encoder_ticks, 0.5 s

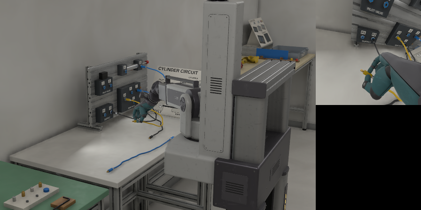R joints 46 82 116 29 -56 -19, 584 -405 70, 11 32 -94, 86 -51 -7, 0, tips 18 37 104, 20 56 103, 7 32 70, -8 28 64, -17 31 56. Torso joints 697. Base. Camera -570 1583 809, 44 -86 -27, -89 -46 0
2571,2978,116,2376,1416,1834,0,18,37,104,20,56,103,7,32,70,-8,28,64,-17,31,56,697,0,0,2048

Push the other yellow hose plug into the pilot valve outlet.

2650,2972,131,2325,1380,1762,0,20,53,92,22,41,93,7,33,70,-8,28,63,-17,31,57,697,0,0,2048
